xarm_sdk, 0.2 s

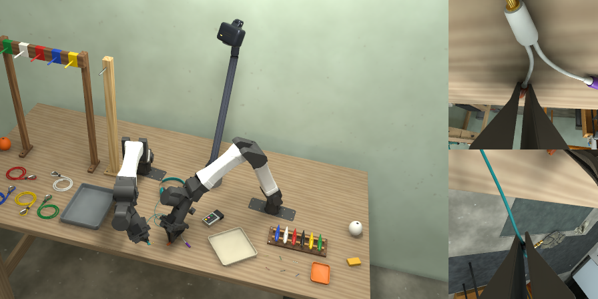R 488 -84 97, 4 52 -85, -64 67 38, 6. L 390 -22 14, 54 -20 -82, 34 94 0, 8. Camera 1550 431 1502, -75 -19 -63, -31 94 9
right.set_servo_cartesian([488.3, -83.8, 96.9, 155.8, 21.0, -145.6])
right.set_gripper_position(65)
left.set_servo_cartesian([390.2, -22.5, 14.2, -179.9, 35.2, 160.1])
left.set_gripper_position(87)

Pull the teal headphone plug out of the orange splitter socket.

right.set_servo_cartesian([482.6, -80.7, 101.8, 153.6, 19.4, -147.8])
right.set_gripper_position(0)
left.set_servo_cartesian([390.1, -22.5, 14.1, -179.9, 35.2, 160.1])
left.set_gripper_position(0)
